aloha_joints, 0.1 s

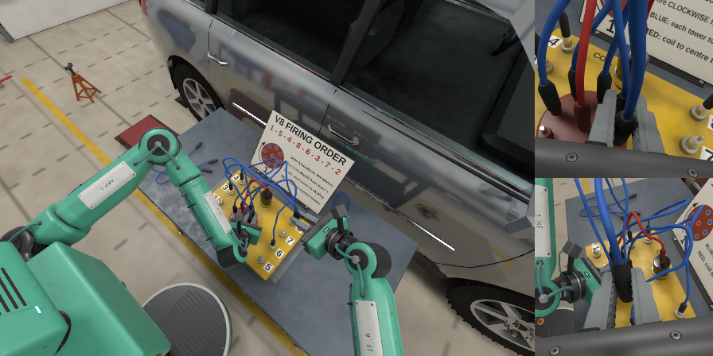R joints 116 63 -99 104 -36 58 -50, 569 -207 424, 14 83 -54, 99 -15 3, 15. L joints 105 -3 -117 106 53 -100 -45, 570 -42 178, 79 33 -51, 38 -93 -1, 15. Torso joints 699. Base. Camera 305 -279 1023, 43 30 -85, 64 -76 6
[1.827, -0.060, -2.043, 1.849, 0.925, -1.750, -0.794, 0.14, 2.018, 1.108, -1.721, 1.810, -0.627, 1.009, -0.871, 0.14, 0.699, 0.000, 0.000, 0.000]

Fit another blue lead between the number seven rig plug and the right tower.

[1.823, -0.055, -2.045, 1.849, 0.920, -1.744, -0.798, 0.00, 1.893, 1.106, -1.709, 1.757, -0.586, 1.032, -1.035, 0.00, 0.699, 0.000, 0.000, 0.000]
